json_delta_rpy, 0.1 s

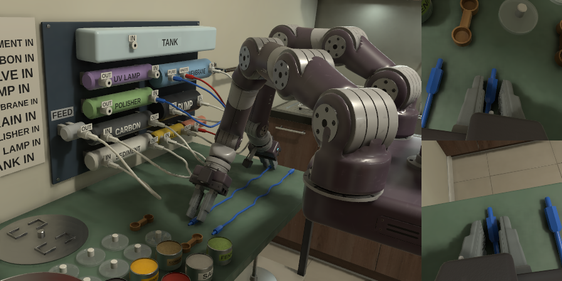R 430 -405 879, -1 -65 -76, -100 0 2, 21. L 429 58 881, 0 63 -77, 100 1 1, 21. Base. Camera -68 844 1398, 48 -81 -32, -85 -53 6

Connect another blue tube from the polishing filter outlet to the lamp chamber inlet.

{"right": {"position": {"x": 0.1, "y": -0.1, "z": -0.9}}, "left": {"grip": 0.22}}
